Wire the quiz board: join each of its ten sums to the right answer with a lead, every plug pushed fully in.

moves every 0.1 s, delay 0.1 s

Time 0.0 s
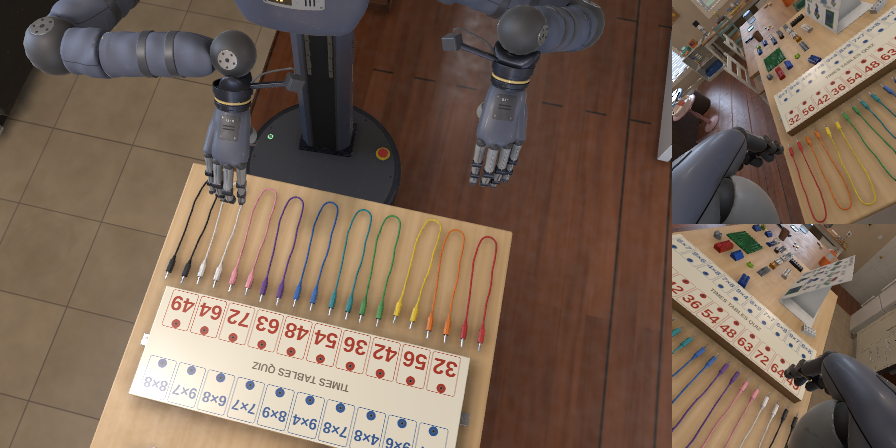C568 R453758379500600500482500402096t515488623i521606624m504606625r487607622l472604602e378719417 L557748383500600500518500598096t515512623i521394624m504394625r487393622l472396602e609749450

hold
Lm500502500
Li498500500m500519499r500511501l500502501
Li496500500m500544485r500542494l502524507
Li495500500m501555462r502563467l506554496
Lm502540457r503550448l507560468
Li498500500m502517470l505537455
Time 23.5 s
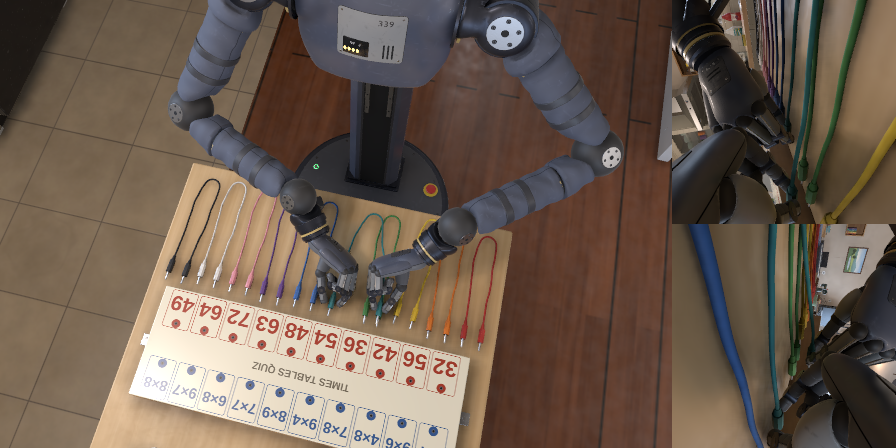C568 R492819336481557420596495473009t513530624i515563625m506544574r490540566l478539560e417791432 L515813331478557421597505476001t514465624i516443626m507456565r490458559l478459553e620777396

hold
Rt503504500i500497500
hold
Ri500496500
Rt502505500i500495500
R500503500t502505500i501495500
Rt502505500i501494500
Rt502505500i501493500
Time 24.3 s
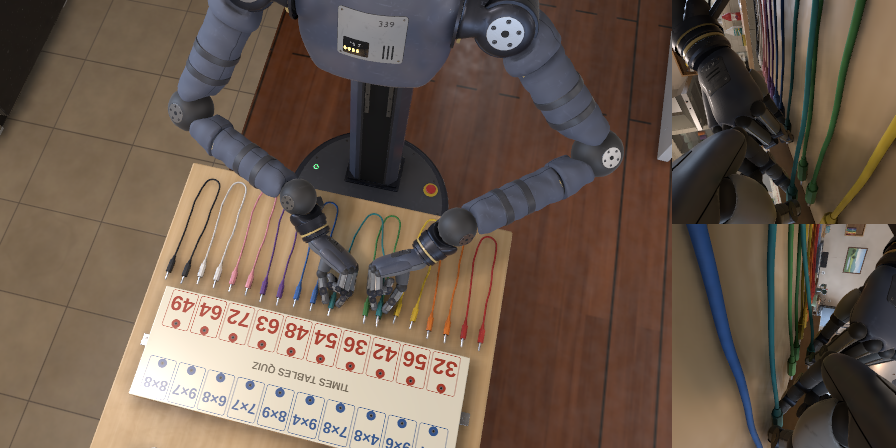C568 R492819336481557420596495473003t513534624i515560626m506544574r490540566l478539560e417791432 L515813331478557421597505476001t514465624i516443626m507456565r490458559l478459553e620777396

Rt502502500i501496499
Rt502506498i501492497m500500499r500500499l501500499
Rt502511496i502487495m500500497r500500497l501500497
R499502500t503514495i503485494 L500498500
R499492501t503512496m500500497r500500497l501500497 L500489500
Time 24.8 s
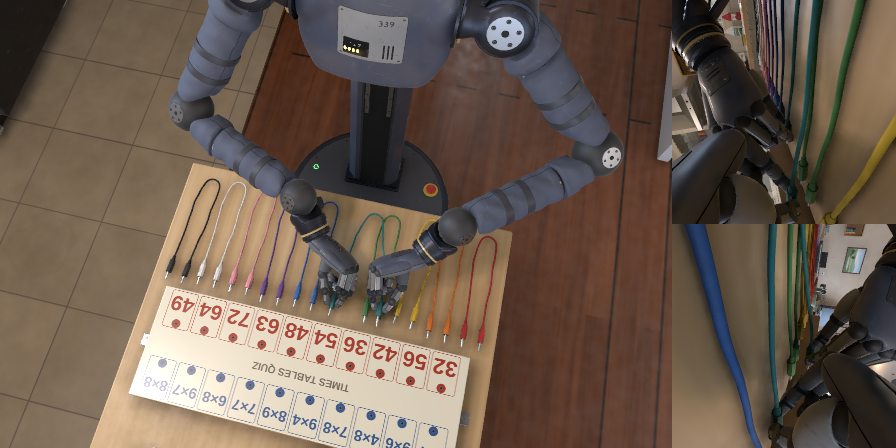C568 R492818336481557420596494473000t514536624i516559626m506544573r490540565l479539558e418791432 L515813331478557421597505476001t514465624i516443626m507456565r490458559l478459553e620777396

R500479501502501500500t503513496i503484494m500500497r500500497l500500498 L502478500502499500500
R503463502505503498500t502511497i502487496m500500497r500500497l500500498 L504465501506497500500e505489492
R506453503509505496500t501508498i501492498m500500497r500500497l500500498 L508455502509495499500
R509444505513507495500t501508498m500500497r500500497l500501498 L513448504513493498500
R511439507515508494500t501509497i501491497m500500497r500501498l500501498 L517444505516491498500t500493498i501508497m500500501l500500501
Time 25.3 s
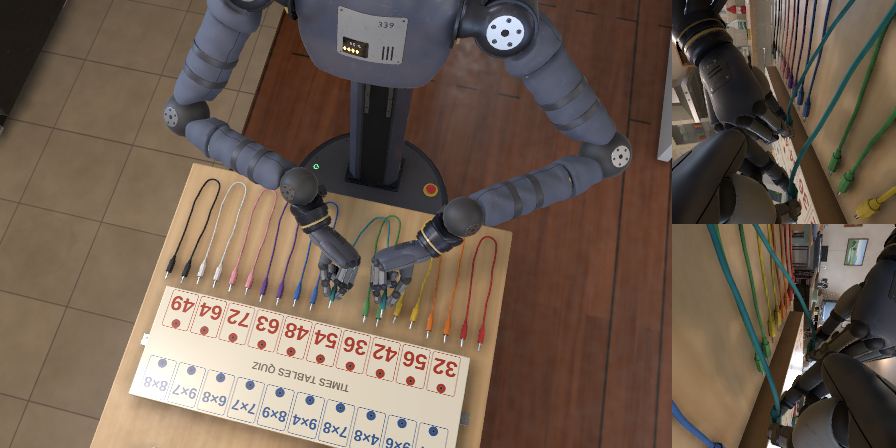C568 R493805337480563425595494469000t514536625i517557626m506544568r490540560l479539555e416787425 L517799332481563425598506481001t514465624i516443626m507456565r490458559l478459553e622772393

R513436509517510493500t501511496i501489496m500500497l500501498 L520441506519489499500t500491498i501509497m500499500r500500499
R514434510518511493500t501512496i501488496m500500497r500501498 L523440506520488498500t500490497i501510496m500499499r500499498l500500499
R515435511519510492500t502513496i502487495m500501498l500501499e529466449 L525442506520489498500t501488496i502511496m500499498l500499498
R515439511519510492500t502515495i502486495m500501498r499501499l500501499e518449449 L525445507520489498500t501487496i502512496m500500498r499499498
R514444510517510494500r499501499e508438455 L524450507518490498500t501486495i502514495
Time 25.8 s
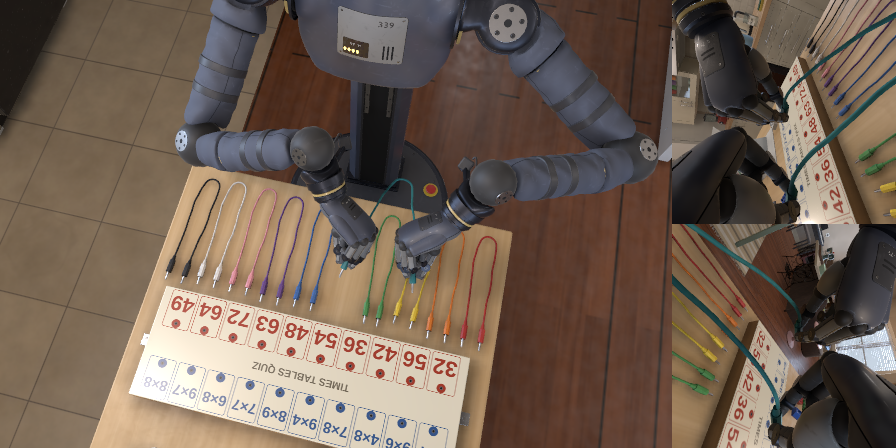C568 R500771343479586453587494451000t514536624i516557626m506544564r491541557l478541552e428775401 L529768336496585448600506502001t514465624i516443626m507455565r490457557l478459552e625756383

R512451509515509495500t502514496e504439466 L521456506516491498500m500500499
R510462508512507495500t502512497i502488496r500501499e503451478 L518466505513492499500t502487496
R508472506509505496500t502511497i502489496r500502499e501466487 L513475504510494499500
R504485504t502507498i501493498r500501500e500482494 L507487502506497499500t502489497i502512496
R501495501m500500501r500500501l501500501 Lt501492498i501508498
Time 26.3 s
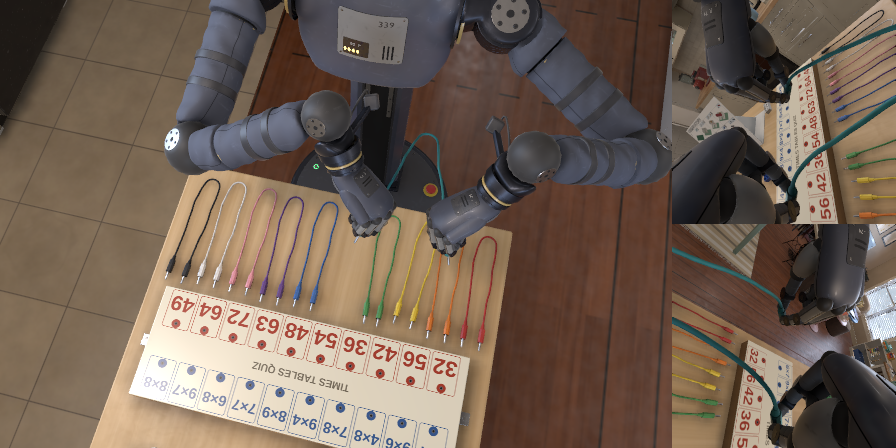C568 R506748348483596479578500438000t514536625i516557626m506545563r490542556l478542551e431747385 L541748340505596473598500519000t513465624i516443626m507455563r489457556l478458551e625744377

Rm500499502r500499502l501499501 Lt501493498i501506498m500500501r500500501
R499500500500500499500l500499501 Lr500501501l501501501
R500500500 L500499500m500501502r500501502
Ll501501501
hold
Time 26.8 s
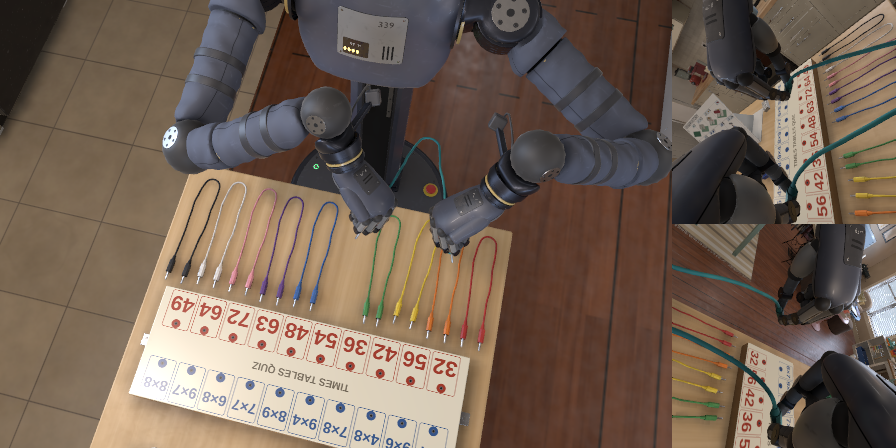C568 R506747349484597480578500437000t514536625i516558626m506544565r490542558l478541552e431746385 L541747340505597475598500519001t513465624i516443626m507455564r490458558l478459552e624743376

R500501500 L500501500
R500505500e500505500 L500506500e500507500
R500512501e500511499 L500512500e500514500
R500518500e500518499 L500518500e500519499
R499523500e500522500 L500523500e500523500
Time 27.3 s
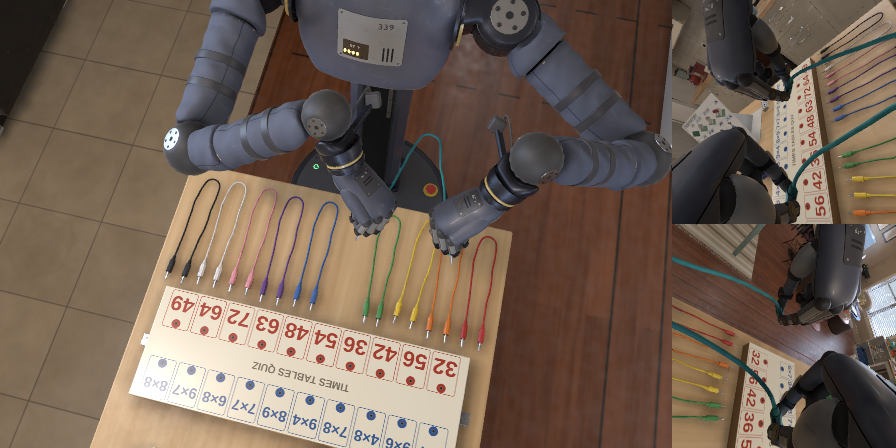C568 R506749349484597480578500437000t514536625i516558626m506544565r490542558l478541552e431749385 L541749340505597475598500519000t513465624i516443626m507456565r490458558l479459553e624746376

R499527500e500526501 L500527500e501525502
R500528500e500526501 L499527500e502524503
R500524500e500522501 L500524500e501522502
R500519500e500519500 L500519500e500520500
R500518500e500518499 L500518501e500519500
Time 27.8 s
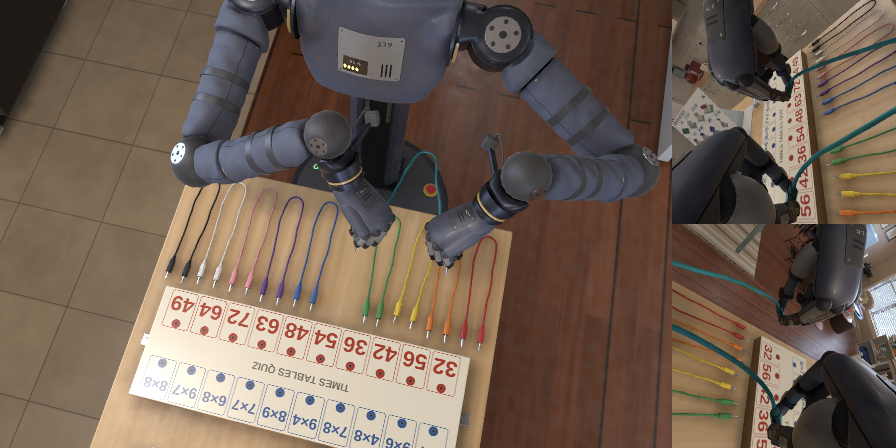C568 R506763349484597480578500437000t514536625i516558626m506544565r490542558l478541552e431762385 L541763340505597475598500519000t513465624i516443626m507456565r490458558l479459553e625759377

R500519500e501520499 L500519501e500520500
R499520500t500507498m500500501r500500501l501500501e501520500 L500520500e500521500
R500519501e500519500 L500519500e500520500
R500519501e500519500 L500519500e500520500
R500519500e501519499 L500518500e500519500
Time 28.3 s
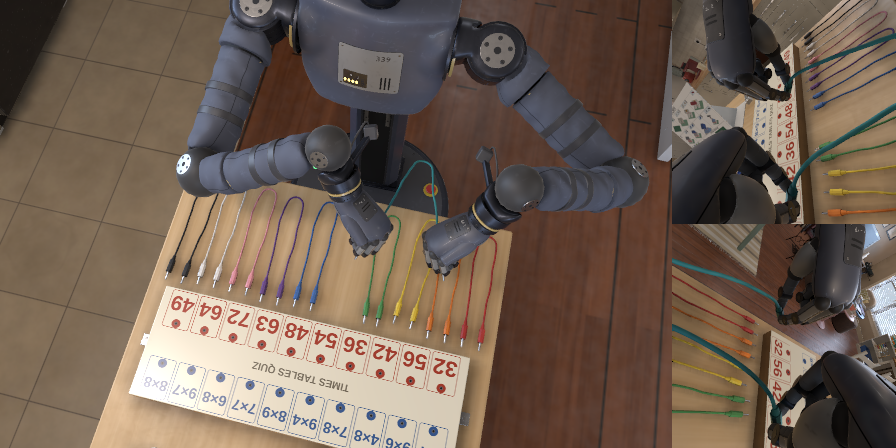C568 R506774349484597480578500437000t514536625i516558626m506544565r490542559l479541553e431773385 L541774340505597475598500519000t513465624i516443626m507456565r490458558l479459553e625770377

R500520500e501520500 L499520500e500520500
R500518500e500518500 L499519500e500519500
R500514500e501515499 L500514500e499517498
R499507500e501509498 L500507501e499511498
L500501501e499504498
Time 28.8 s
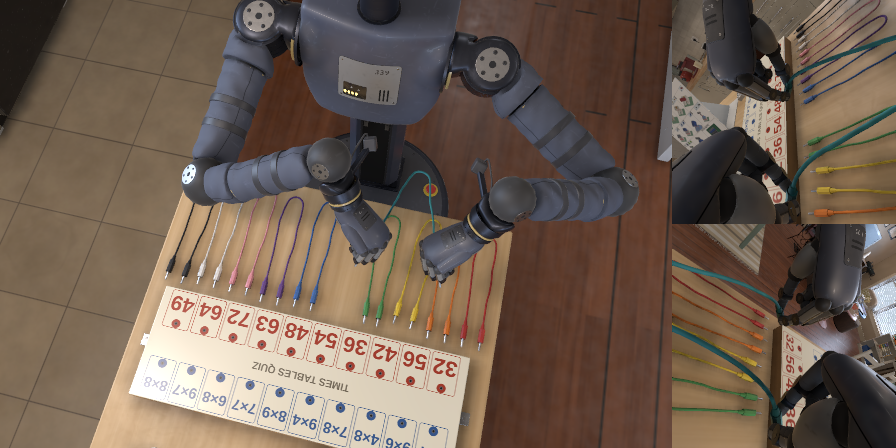C568 R506784348484597480578500437000t513536625i516558626m506544566r490542559l479541553e431783385 L541784340505597475598500519000t513465624i516443626m507456565r490458558l479459553e624780377

R500499501
hold
hold
hold
R500501500
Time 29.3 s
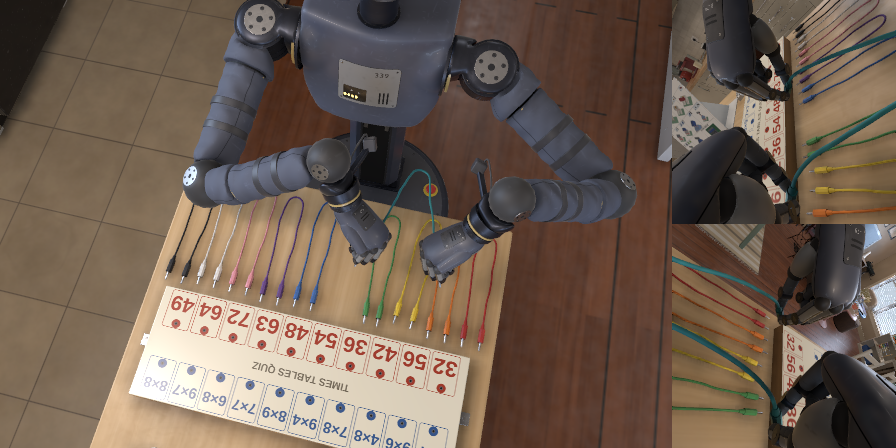C568 R506784349484597480578500437000t513536625i516558626m506544566r490542559l479541553e431783384 L541784340505597475598500519000t513465624i516443626m507456565r490458558l479459553e624781376

hold
hold
hold
hold
hold
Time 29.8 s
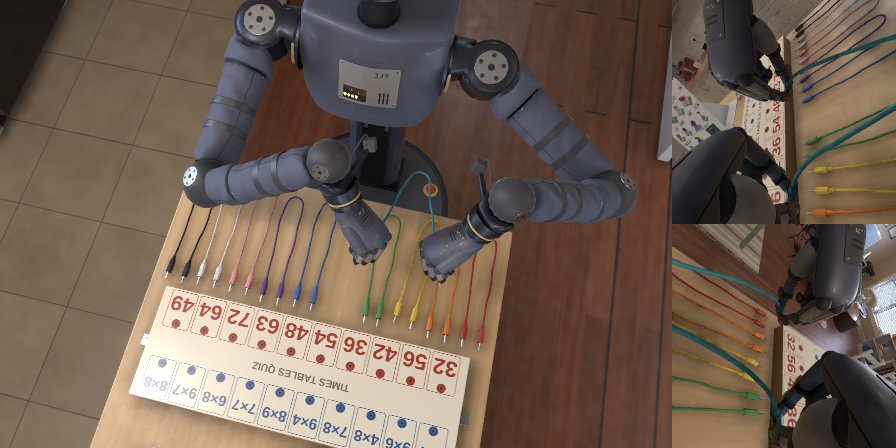C568 R506784349484597480578500437000t513536625i516558626m506544566r490542559l479541553e431783385 L541784340505597475598500519000t513465624i516443626m507456565r490458558l479459553e624781376

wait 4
R500499499 L500500498
R501498493501501499500e497491499 L500498491501499501500
R502496486502502498500e495484498 L499496481502497502500
R502496476504506494500e492483499 L500496469506492505500
R502497469506510489500e496488499 L500497460509487509500
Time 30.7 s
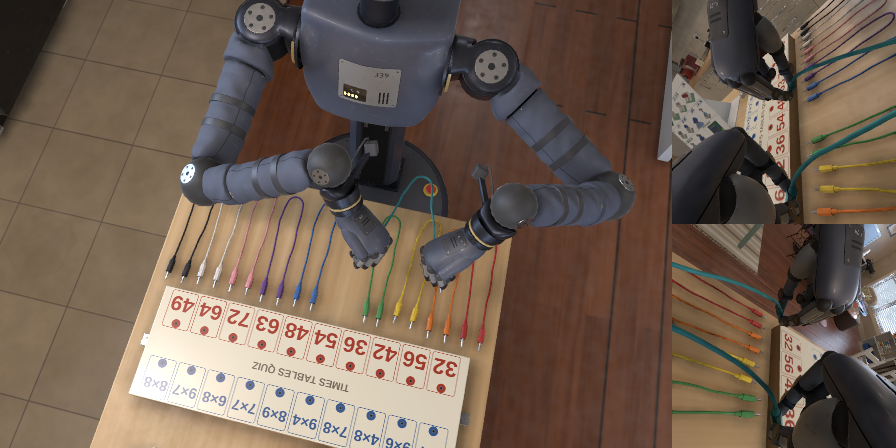C568 R507783346485597481577500436000t513536625i516558626m506544566r490542559l479541553e430780384 L541783336504597476598501521000t513465624i516443626m507456565r490458558l479459553e623781375

R503498462508513485500t501508497 L500498452513481512500
R504500458510516482500t501509497i501490497r500500499l500500499 L501500446516478514500t502492498i501508498
R504503455511518479500t501508498i501492498 L502502441517475515500t502490497i501509497r500500499
R503506453512519478500t502509498i502490497m500500499 L501505439518473516500t502489497i502511497m500499499r500499498l500499499
R502509453512519478500t502511497i502489496m500501498r500501499l500501499 L501508439518473516500t502488496i502512496m500499498
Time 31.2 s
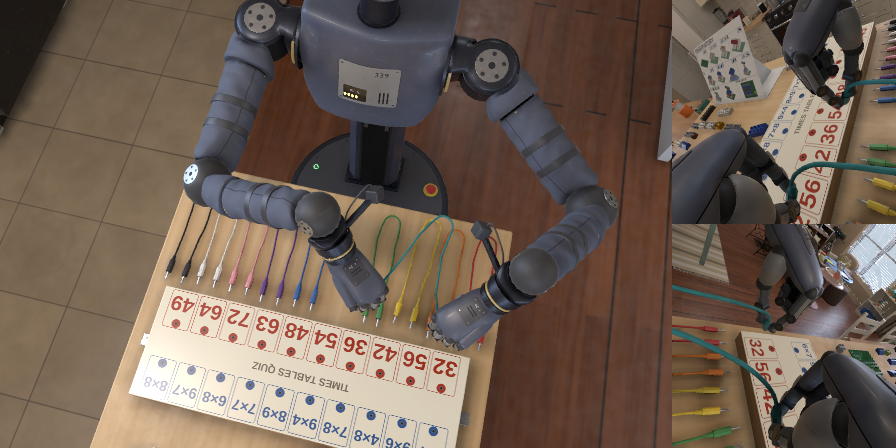C568 R510783325511599499557493418000t513536624i516558626m506544566r490542558l478541553e433779383 L541783310486599501582511556000t514465624i516443626m507456565r490458558l479459553e613783368

R503513455511519479500t502512496i502488495r500501498 L502511440518473516500t502487495i502513495l500499499
R503518459510518480500t502514495i502487495 L502516444516475515500t502486496
R503523464509517482500t502515495i502486495m500500499l500500499 L502520450514478514500r500500499
R502526473507514486500 L501525459511482511500
R502527482505510489500t502514495 L500528469508486508500t502486495m500500499
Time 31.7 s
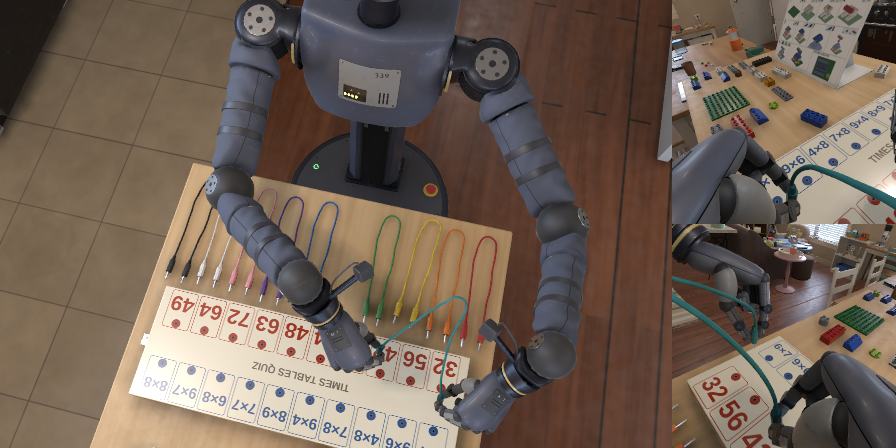C568 R512791302549587509524497403000t513536624i516557626m506545564r490543556l478542551e443785382 L540789280453586519545505589000t514465624i516443626m507455563r490457556l478458551e599782360

R501524491503505494500t502512496i502488496m500500499 L500526482504492504500
R500518496501502498500t502510497i502489496 L501521492501497501500
R500510499t501507498i501493498 L500511497t502489496i502512496
Rm500500502r500500501l501500501 L500504499t501493498i501508498
Rt502507498m500499502 Lt501494498i501506498m500500501r500500501
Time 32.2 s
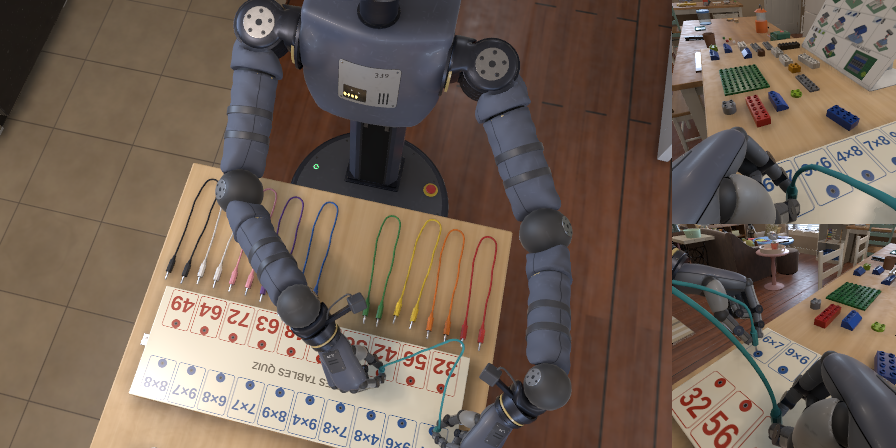C568 R513801297558581509514500401000t513536624i516558626m506545563r490543556l478542551e446791383 L540801270444581520533500594000t514464624i516443626m507455563r490457556l478458551e592784358

Rm500499502r500500502l501499502 L500500501500499500500m500501502l501501501
Lm500501503r500501502l501501502
hold
hold
L500499500
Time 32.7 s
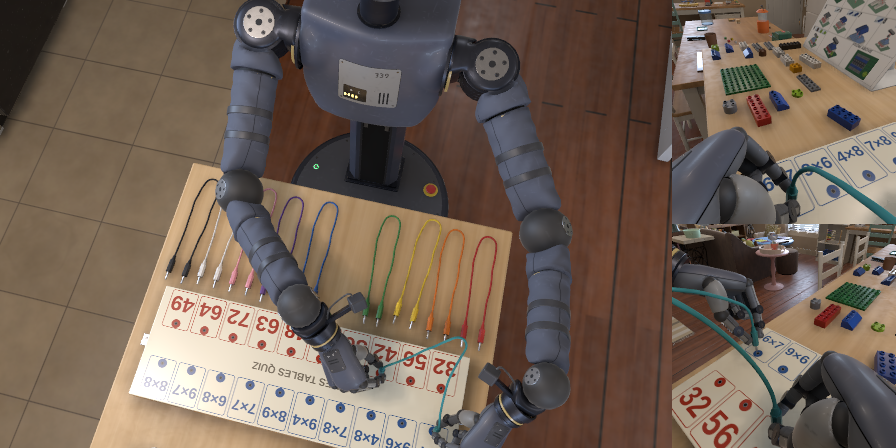C568 R513801297558581509514500401000t514536624i516558626m507544565r490542558l479541553e446791383 L540802270444581519532500595001t514465624i516443626m507456565r490458558l479459553e593785358

hold
hold
hold
R499503500 L499501500
R499505500 L498503501
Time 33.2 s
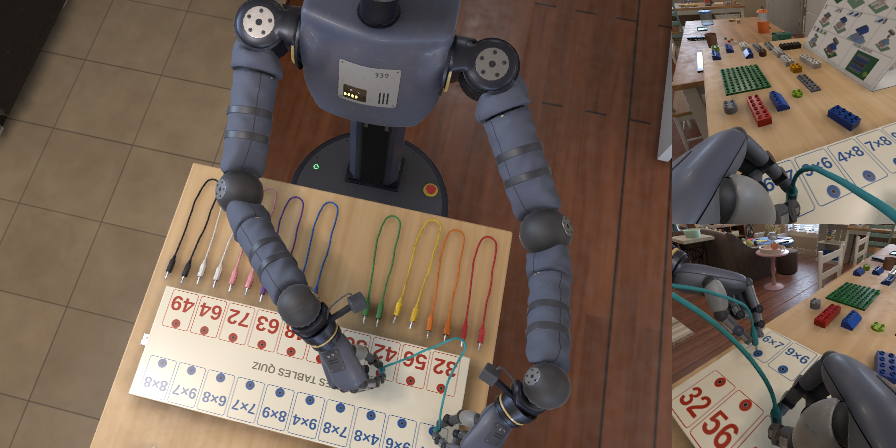C568 R513802297558581509514500401000t514536624i516558626m507544565r490542558l479541553e446791383 L540801270444581519532500595001t514465624i516443626m507456566r490458558l479459553e593785358

R499506500 L498504501
R499504500 L499504500
R500503500 L500503500
R500502500 L500502500
L500501500
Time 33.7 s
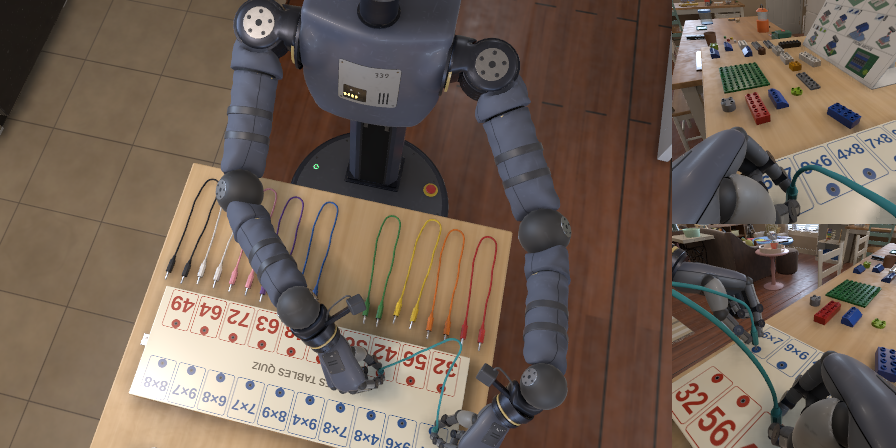C568 R513804297558581509514500401000t514536624i516558626m507544565r490542558l479541553e445793384 L539803270444581519532500595001t514465624i516443626m507456566r490458558l479459553e592786359

hold
R500501500
hold
hold
hold
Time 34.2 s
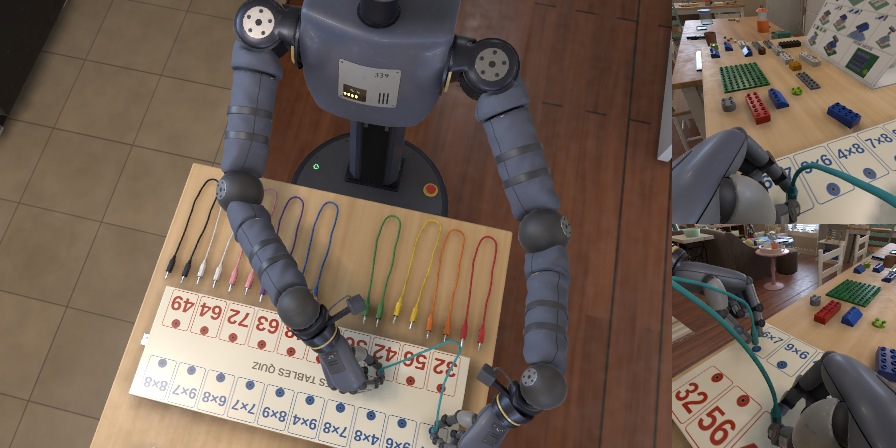C568 R513804297558581508514500401000t514536624i516558626m507544565r490542558l479541553e446793384 L539804270444581519532500595001t514465624i516443626m507456566r490458558l479459553e592786359

R500501501t500508498i502490497m500500501 L500502500t501492498i501508498
R500502501m500501500r500500499 L500503500m500500499l500500499
R500503500t500509498l500501499 Lt501491498r500499499
R500503500t501510497i501490497m500501499 L500503500t502489497i502510496m500499498r500499498l500499499
R500503500t501512496i501489496m500500498r499500498l500501499 Lt502488496i502512495l500499499
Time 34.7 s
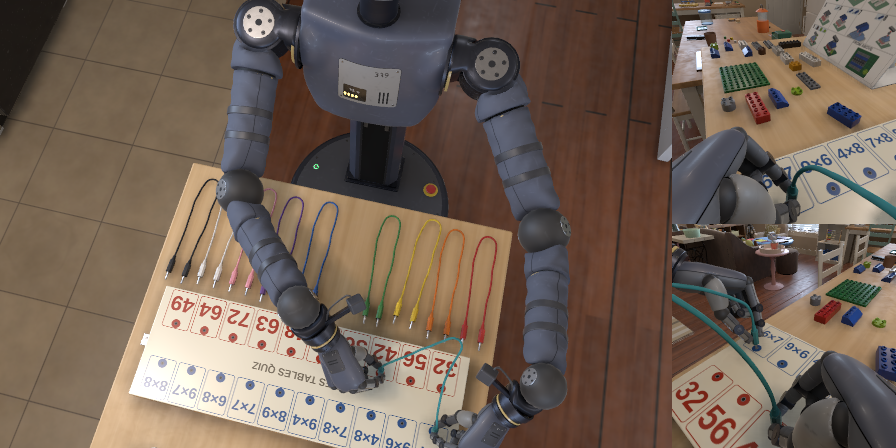C568 R513805297558581508514500401000t514536625i516557626m507545565r490542558l479541552e445793384 L539804270444581519532500595000t514465624i516443626m507456565r490458558l478459552e592786359

Rt502514495i502487495l500500499 L500503499t501486495i502513495
R500504499t502515495i503485494r500501499l500500499 L500504499t501484495i502515495m500500499
Rt502517494i503483494 Lt502483494i503516494
R500504500t502518493i502482493 L500504500i503517493
Lt501483494
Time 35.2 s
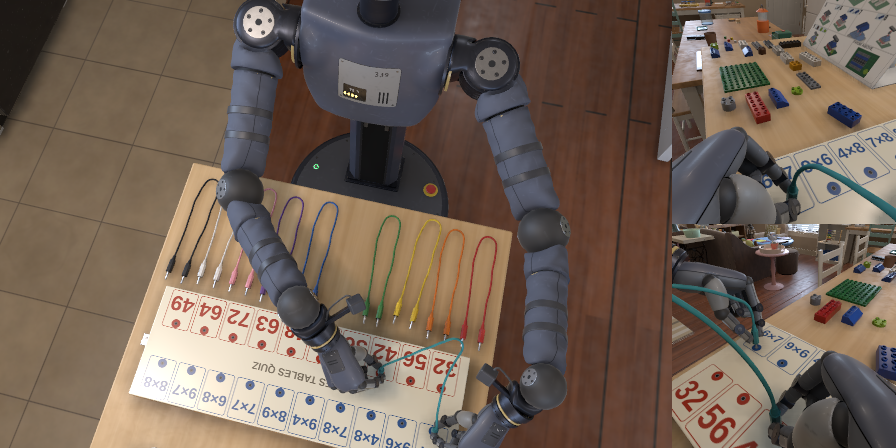C568 R513805297558581508514500401000t514537624i517557626m507545563r490543556l478542551e445793384 L539804270444581519532500595000t515464624i516443626m507455563r490457557l478458551e592786359

R500505499 L500505500r500499499
L500506500
R500506500 L500506499
R500506500 L500507499
R500506500 L500506500
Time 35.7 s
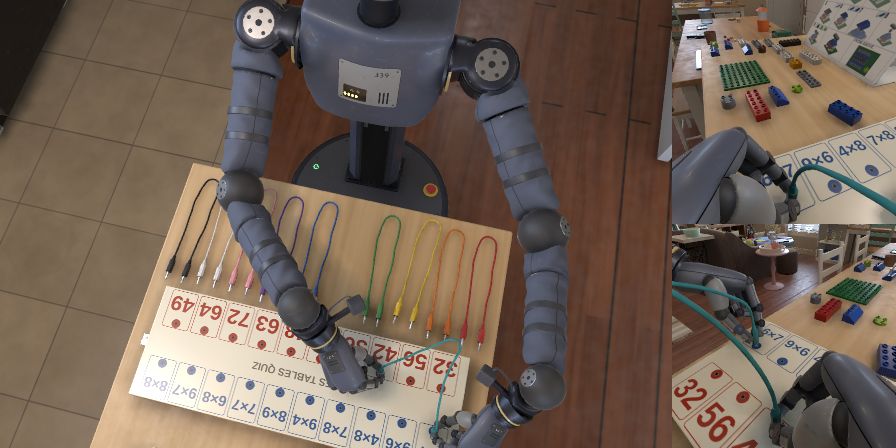C568 R513806297558581508514500401000t513537624i516557626m507545563r490543556l478542551e445794384 L539805270444581519532500595000t514464624i516444625m507455563r490456556l478458551e592787359

R500507500 L500507500
R500507499
hold
hold
hold
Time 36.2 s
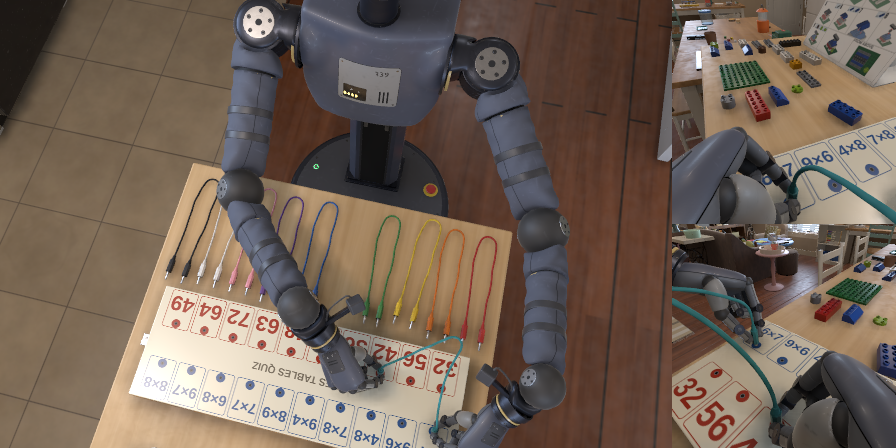C568 R513807297558581508514499401000t514537624i516557626m507545563r490543556l478542551e445794385 L540806270444581518532501595000t514464624i516444625m507455563r490456556l478458551e592787359

hold
hold
hold
R500502500t502515495i503484494 L500502500t501485495i503514495
R500500500500500500500t500506498i501493498 L500500500500500500500t500494498i501506498
R501499500500500500500t500499500i500501500 Lt500501500i499500500
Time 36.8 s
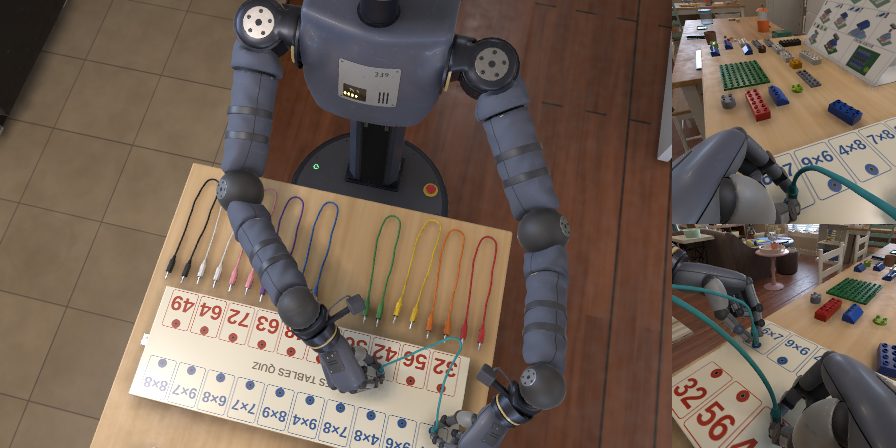C568 R513806297558581508514500401000t514537624i516557626m507545563r490543556l478542551e445794385 L540806270444581519532500595000t514464624i517443626m507455563r490456556l478458551e592787359

R502498500t500498500i499502500 L500501501500500499500t500502500i499498500
Rt500497500i499503500 Lt500503500i499497500
Rt501496500i500503500 Lt500504500i499497500
Rt501496500i499504499m500500502r500498503l500499501 Lt500503500
Rt501498500i500502499m500499507r500499503l501498505 Li500498500m500500501r500501501l500500501
